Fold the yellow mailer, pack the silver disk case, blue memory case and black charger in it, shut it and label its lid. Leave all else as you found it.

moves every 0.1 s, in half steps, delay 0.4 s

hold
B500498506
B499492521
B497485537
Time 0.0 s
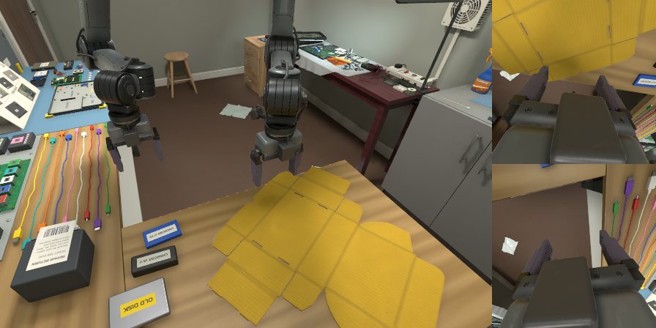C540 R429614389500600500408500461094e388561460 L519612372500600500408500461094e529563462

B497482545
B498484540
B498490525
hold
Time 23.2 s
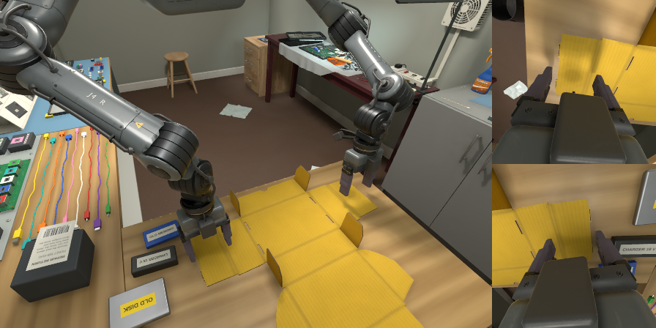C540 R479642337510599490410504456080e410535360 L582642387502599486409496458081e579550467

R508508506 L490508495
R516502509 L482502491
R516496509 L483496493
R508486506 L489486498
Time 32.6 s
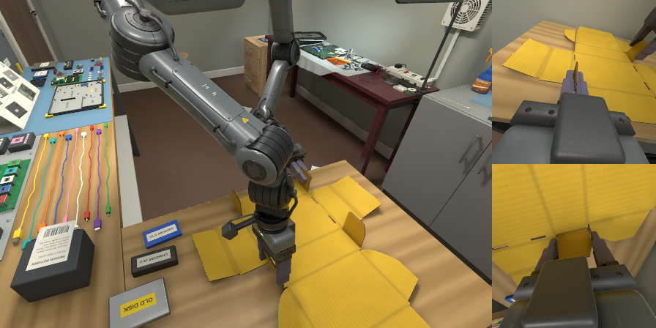C540 R516638324508598481542480412064e456532370 L548636393541520411409500458007e540577510

R497494516471500483500
R495494516471500483500
R496496518471500483500
R496498518471500483500
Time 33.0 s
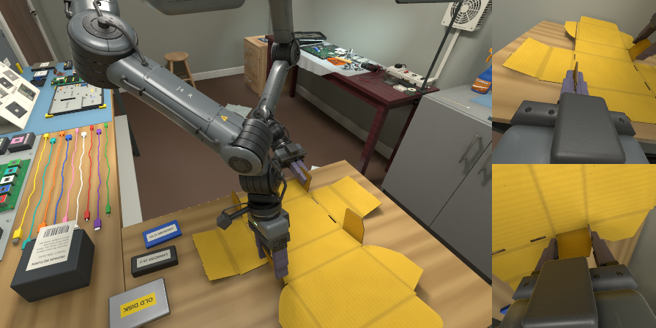C540 R515635326517591462539458418064e439533362 L548636393541520411409500458007e541577510

R496500520471500484500
R496502520471500484500
R496502520471500483500
R494502521471500483500
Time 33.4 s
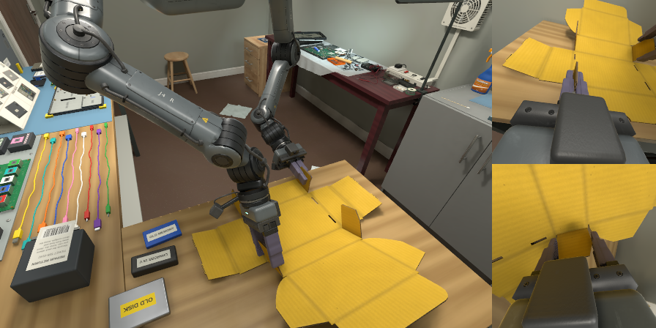C540 R514634329527577442533436431064e431534361 L548636393541520411409501458007e541577510

R494502521471498483500
R496504520471498484500
R498504518476500487500
R500502513489500491500
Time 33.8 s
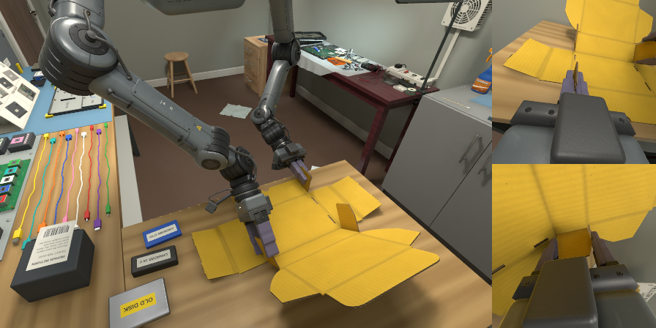C540 R512634332534558425525418448064e434535362 L548636393541520411409501459007e541577510

hold
R504500505501498497500
hold
hold
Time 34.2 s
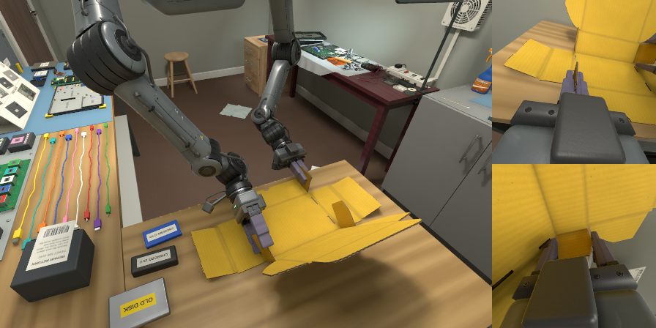C540 R511634334538541417518409463064e442537365 L548636393540520411409501459007e541577510

R500508517515502506511
R493512530529504511500e454498484
R490512533536502513500
R487514536537500515500
R486510534537498515500
